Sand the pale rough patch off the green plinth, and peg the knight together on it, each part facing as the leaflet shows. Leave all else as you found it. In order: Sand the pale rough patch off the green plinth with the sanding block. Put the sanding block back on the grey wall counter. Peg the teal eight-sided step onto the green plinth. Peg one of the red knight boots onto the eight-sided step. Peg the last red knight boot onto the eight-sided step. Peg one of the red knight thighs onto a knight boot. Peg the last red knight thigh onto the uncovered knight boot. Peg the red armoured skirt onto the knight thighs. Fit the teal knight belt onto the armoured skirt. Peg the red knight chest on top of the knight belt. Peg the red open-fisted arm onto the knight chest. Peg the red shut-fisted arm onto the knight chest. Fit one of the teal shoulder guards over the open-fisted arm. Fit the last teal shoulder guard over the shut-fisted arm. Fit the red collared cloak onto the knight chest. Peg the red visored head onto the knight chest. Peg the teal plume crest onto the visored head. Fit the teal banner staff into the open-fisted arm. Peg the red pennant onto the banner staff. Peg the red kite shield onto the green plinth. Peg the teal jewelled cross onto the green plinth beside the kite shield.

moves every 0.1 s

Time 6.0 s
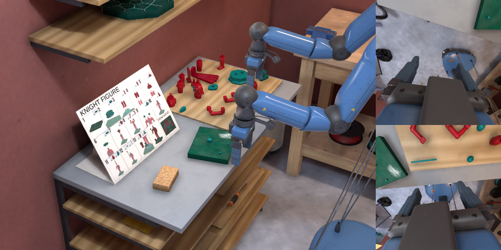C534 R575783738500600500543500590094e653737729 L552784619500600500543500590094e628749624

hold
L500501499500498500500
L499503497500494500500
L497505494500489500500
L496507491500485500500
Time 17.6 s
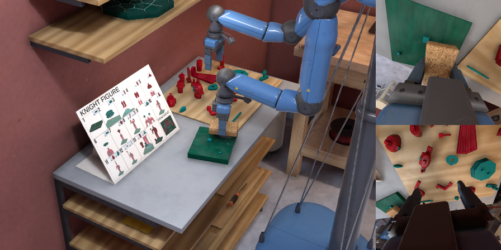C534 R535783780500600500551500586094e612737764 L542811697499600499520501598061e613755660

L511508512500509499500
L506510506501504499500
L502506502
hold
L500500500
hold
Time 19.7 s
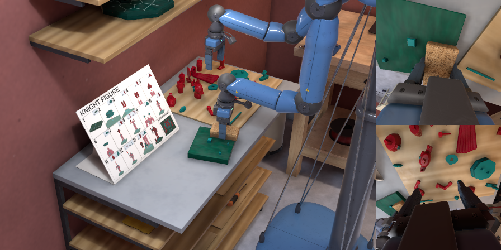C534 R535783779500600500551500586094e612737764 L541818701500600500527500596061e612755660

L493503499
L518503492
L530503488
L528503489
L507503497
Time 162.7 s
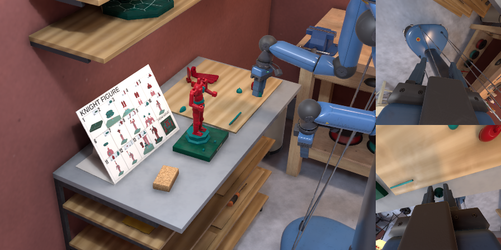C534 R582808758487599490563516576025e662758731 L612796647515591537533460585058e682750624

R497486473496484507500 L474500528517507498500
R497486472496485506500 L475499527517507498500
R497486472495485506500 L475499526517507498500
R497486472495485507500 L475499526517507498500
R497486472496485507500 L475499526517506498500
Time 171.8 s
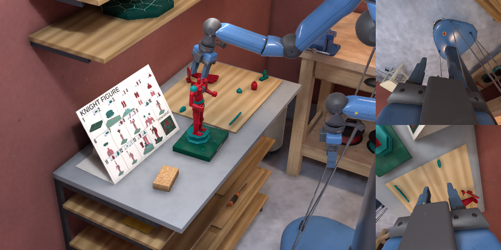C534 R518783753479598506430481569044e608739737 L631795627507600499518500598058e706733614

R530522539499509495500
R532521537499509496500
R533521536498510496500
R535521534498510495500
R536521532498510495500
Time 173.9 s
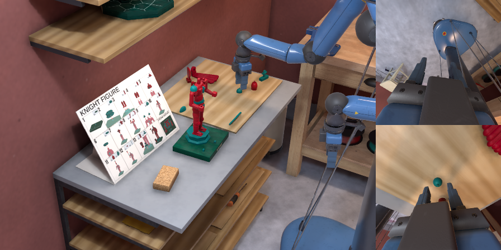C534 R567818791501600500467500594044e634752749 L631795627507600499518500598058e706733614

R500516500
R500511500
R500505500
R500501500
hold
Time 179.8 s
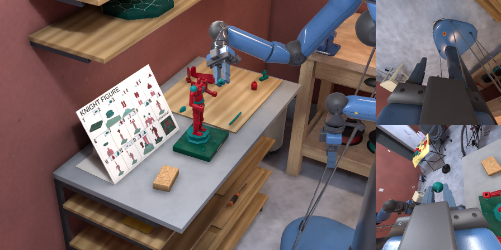C534 R536741667503547412421555527025e609740726 L631795627507600499518500598058e706733614

R487507508516497504500
R488507508516497504500
R488507509517497505500
R487507509517497505500
R487506509516497504500
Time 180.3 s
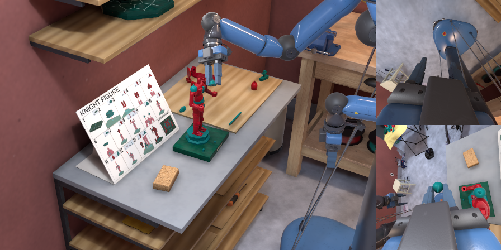C534 R528746672503572431415538536025e600733722 L631795627507600499518500598058e706733614

R488506509516497504500
R489505508514497504500
R491504507511498504500
R494503505509498503500
R495501503506499502500
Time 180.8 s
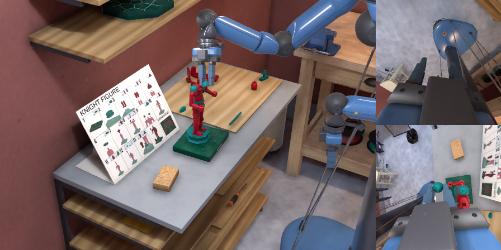C534 R523748676501587450411523539025e596727718 L631795627507600499518500598058e706733614

R497501502
R500501501501500500500
hold
R500499500
hold
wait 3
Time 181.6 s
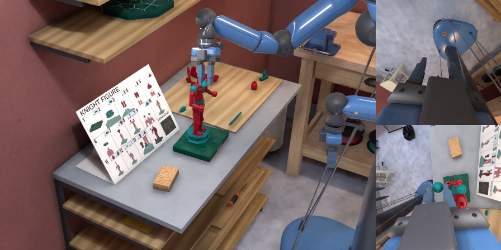C534 R522749677500588453411522540025e595726718 L631795627507600499518500598058e706733614

hold
B499497500
B496489500
B491477500
B488468500
B487464500
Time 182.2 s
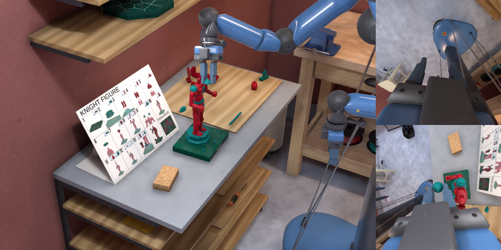C534 R526749683501588453411522540025e600726726 L635795634507600500518499598058e711733622

B488466500
B490473500
B494485500
hold
hold
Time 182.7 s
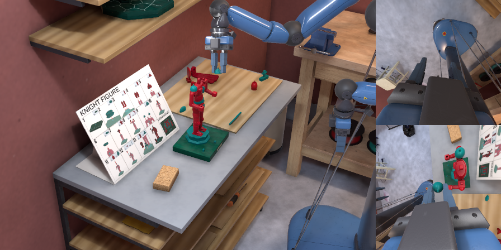C534 R535748698500588452411521540025e607727737 L643795647506600498518501598058e717733633

hold
hold
hold
hold
hold
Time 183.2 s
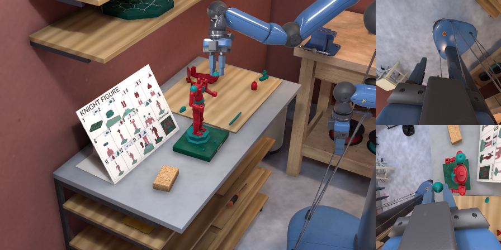C534 R533749696500588453411522540025e606726737 L642795646507600499518500598058e717733633

hold
hold
hold
R497500501503500500500
R495500506506499500500
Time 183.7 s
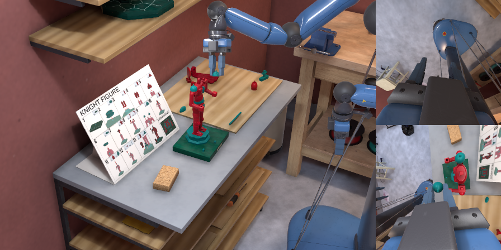C534 R533749695500589454411521540025e606726736 L642795645507600499518500598058e717733633

R493500508510498501500
R490502509513498501500
R487502508515499500500
R486502508515498500500
R486502508515498501500
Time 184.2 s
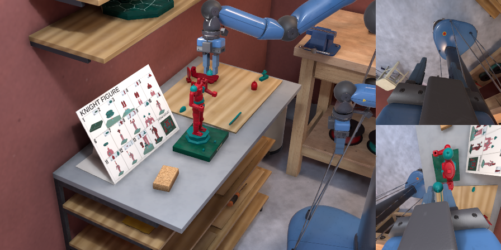C534 R527750700501597477409511541025e600717732 L642795646507600499518500598058e717733633

R487503509515498501500
R490503509513498501500
R492504507511499501500
R494506505507499501500
R497508502503499501500
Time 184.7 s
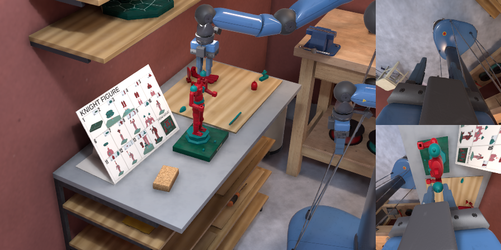C534 R521752704500600499408501539025e596708727 L642795646507600499518500598058e717733633

R499506500501500500500
R500502500
hold
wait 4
R500500501
hold
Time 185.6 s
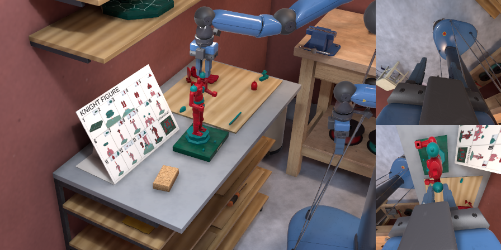C534 R521754705500600500408500539025e596709727 L642795646507600499518500598058e717733633

hold
hold
R502502501
R504504502
R503504501
R501504500
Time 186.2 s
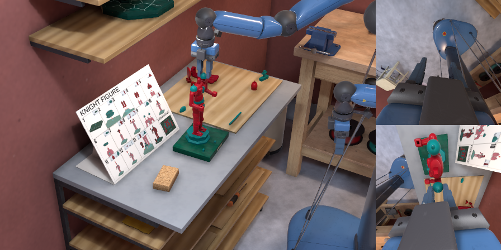C534 R522755705500600500408500539025e597711727 L642795646507600499518500598058e717733633

R500504500
R500504500
hold
hold
hold
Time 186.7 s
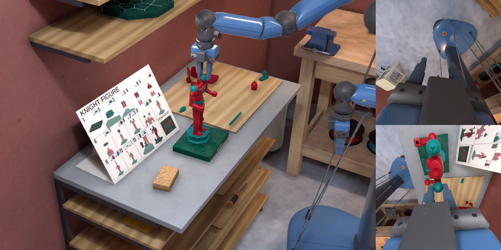C534 R522757705500600500408500539025e598711727 L642795646507600499518500598058e717733633

R500502500
R500505500500500500513
hold
hold
hold
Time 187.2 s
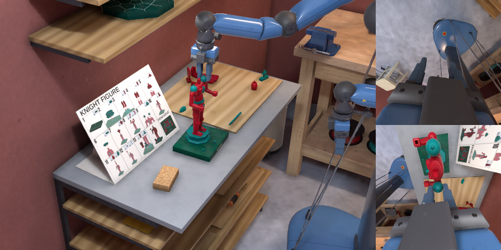C534 R522758705500600500408500539027e598711727 L642795646507600499518500598058e717733633

hold
hold
R500498501
R501492503500501501500
R501486506500503502504
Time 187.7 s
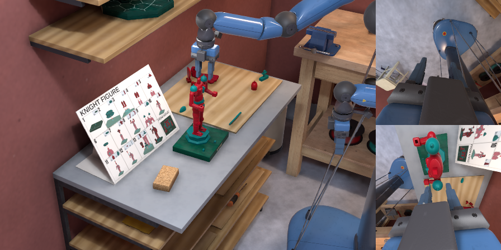C534 R522756706499600500409499540042e598712727 L642795646507600499518500598058e717733633

R502489517499507505500
R503495529498511509504
R504499535498514510500
R504499536498514511503
R504500536499514511500
